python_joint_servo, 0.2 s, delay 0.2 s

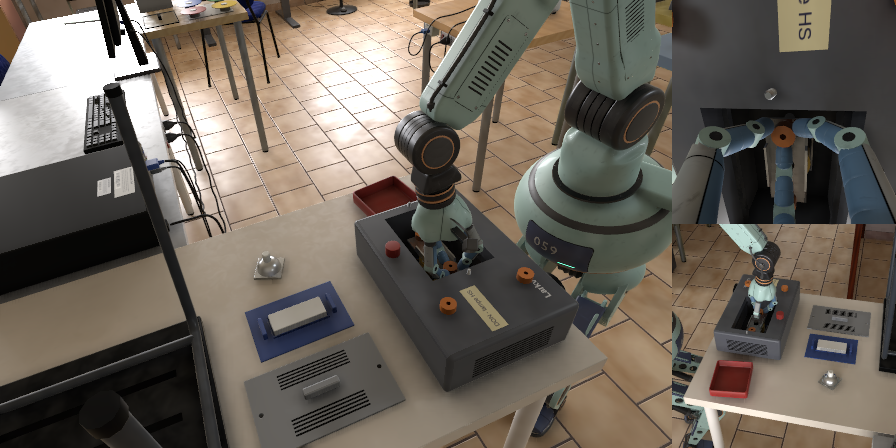R joints 15 12 119 14 48 28, 344 -59 75, -12 16 -98, 59 -78 -20, 23, tips 0 -20 147, 16 9 146, -17 10 146. Torso joints 138. Base. Camera 825 254 664, -46 -60 -65, -74 67 -9
arm.servo_j([0.254, 0.201, 2.081, 0.241, 0.837, 0.490])
arm.gripper.move(0.023)
arm.move_thumb(0.000, -0.020, 0.147)
arm.move_index(0.016, 0.009, 0.146)
arm.move_middle(-0.017, 0.010, 0.146)
torso.move(0.138)
base.move(0.000, 0.000, 0.000)

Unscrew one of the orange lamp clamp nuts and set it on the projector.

arm.servo_j([0.307, 0.121, 2.198, 0.418, 0.698, 1.114])
arm.gripper.move(0.028)
arm.move_thumb(0.000, -0.022, 0.147)
arm.move_index(0.018, 0.011, 0.146)
arm.move_middle(-0.019, 0.011, 0.146)
